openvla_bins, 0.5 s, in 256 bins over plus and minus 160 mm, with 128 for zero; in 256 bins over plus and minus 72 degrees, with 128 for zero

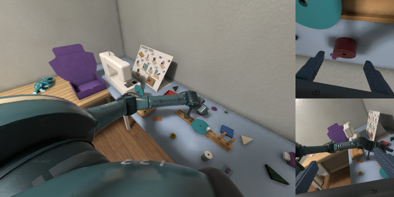R 394 91 171, -69 -44 58, 71 -25 66, 110. L 332 64 624, 60 30 74, -50 -59 64, 78. Base. Head 32 43. Camera 537, 0 -73 -68

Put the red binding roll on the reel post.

128 128 128 128 128 128 255 132 130 133 128 128 128 181 128 128 128 128 128
